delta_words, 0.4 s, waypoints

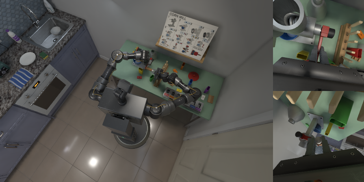R 120 1325 778, -50 54 68, -38 56 -73, 20. L 68 1318 872, 18 92 33, 88 0 -47, 9. Base. Camera 1489, -4 92 38, 100 5 0

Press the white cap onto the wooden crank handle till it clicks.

R near 1 cw 1 open 12 L up 2 tipright 1 close 2 B500500500
